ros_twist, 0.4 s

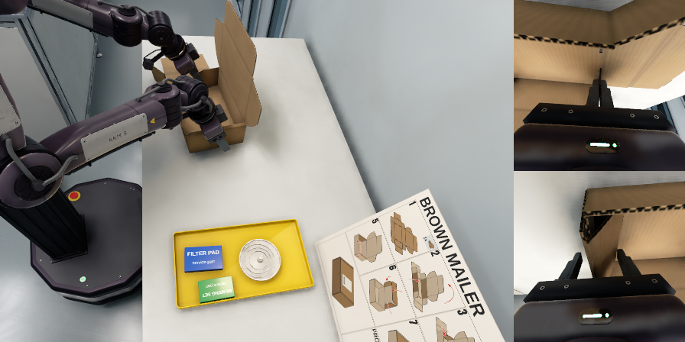R 454 -115 886, 42 3 -91, -4 100 1, 66. L 454 120 896, 51 1 -86, -2 100 0, 2. Base. Camera 242 -641 1589, 32 46 -83, 92 -35 16

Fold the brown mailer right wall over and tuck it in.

right_twist: {linear: {x: 0.000, y: 0.000, z: 0.000}, angular: {x: 0.00, y: 0.00, z: 0.00}}
right_gripper: {position: 0.065}
left_twist: {linear: {x: 0.000, y: 0.000, z: 0.000}, angular: {x: 0.00, y: 0.00, z: 0.00}}
left_gripper: {position: 0.000}
cmd_vel: {linear: {x: 0.000, y: 0.000}, angular: {z: 0.000}}
